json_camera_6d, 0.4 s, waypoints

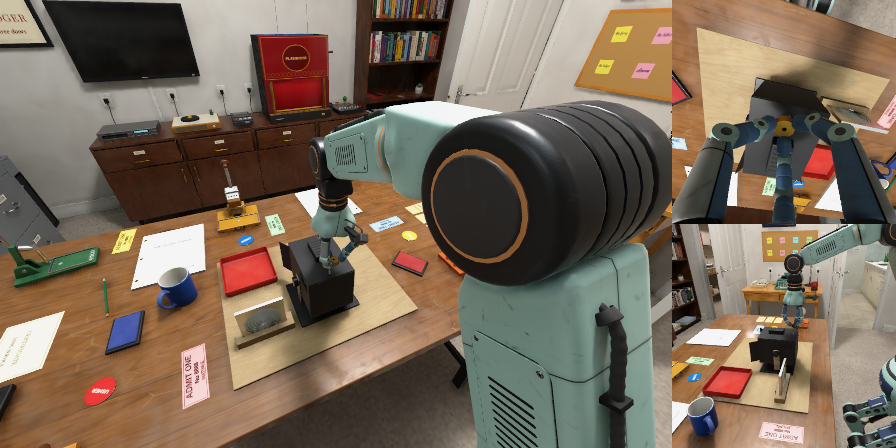R -6 79 629, 0 80 60, -99 8 -11, 20, tips 0 -18 147, 17 9 146, -14 8 146. Base. Camera 1431, 0 -80 -60
{"arm": {"position": [-0.006, 0.079, 0.629], "rotation": [0.138, 0.591, -0.795, -0.990, 0.080, -0.112], "gripper": 0.020, "thumb": [0.000, -0.018, 0.147], "index": [0.017, 0.009, 0.146], "middle": [-0.014, 0.008, 0.146]}, "base": [0.000, 0.000, 0.000]}

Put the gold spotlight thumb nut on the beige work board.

{"arm": {"position": [0.074, 0.090, 0.657], "rotation": [0.138, 0.591, -0.794, -0.990, 0.080, -0.112], "gripper": 0.005, "thumb": [0.000, -0.011, 0.143], "index": [0.009, 0.004, 0.142], "middle": [-0.008, 0.005, 0.143]}, "base": [0.000, 0.000, 0.000]}
